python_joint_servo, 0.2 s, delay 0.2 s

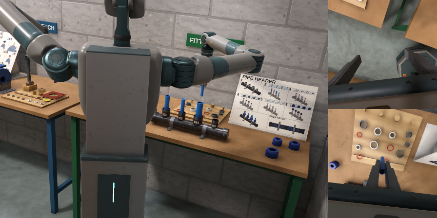R joints 94 61 -85 95 -88 98 -122, 606 -446 201, 1 -1 -100, -42 -91 0, 15. L joints -41 131 21 102 118 -60 26, 569 447 179, 0 0 -100, 0 -100 0, 128. Torso joints 678. Base. Camera -1213 -61 717, 93 -9 -35, -6 -99 8
right.servo_j([1.635, 1.073, -1.477, 1.653, -1.542, 1.707, -2.122])
right.gripper.move(0.015)
left.servo_j([-0.709, 2.293, 0.361, 1.773, 2.065, -1.045, 0.453])
left.gripper.move(0.128)
torso.move(0.678)
base.move(0.000, 0.000, 0.000)

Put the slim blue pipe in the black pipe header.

right.servo_j([1.655, 1.309, -1.448, 2.003, -1.466, 1.743, -2.000])
right.gripper.move(0.000)
left.servo_j([-0.710, 2.294, 0.361, 1.772, 2.064, -1.045, 0.453])
